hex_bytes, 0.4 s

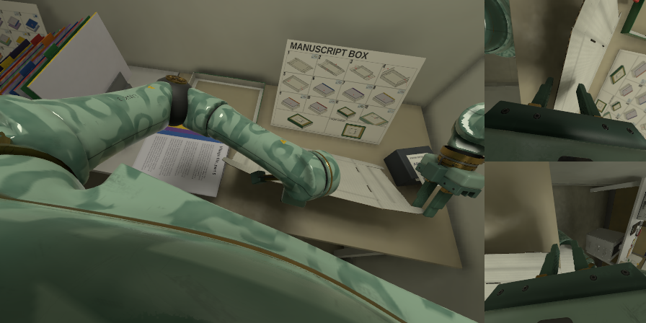R 446 499 128, -16 79 -59, 0 -59 -80, 24. L 128 504 198, 10 94 32, 24 -33 91, 46. Base. Camera 1476, 0 89 45, 100 0 0

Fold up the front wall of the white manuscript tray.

8038097FF800800800DEA808802807800800800AC8800800800
